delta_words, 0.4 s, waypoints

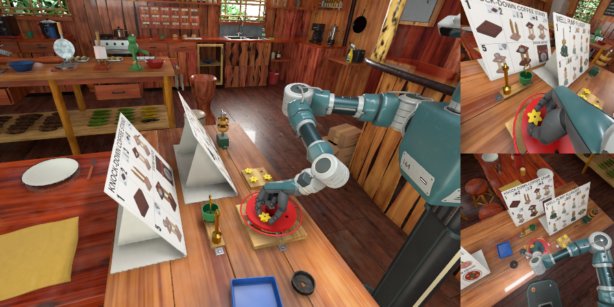R 124 516 504, -29 92 -28, -72 -2 70, 17, tips 16 25 124, 16 69 125, 6 45 62, -10 43 56, -22 42 51. Base. Camera 593, 2 52 85, 100 -4 0

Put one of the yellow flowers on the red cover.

R left 1 up 7 away 1 open 2t500498500i500501500m500499501r500500501l500500500 B500500500
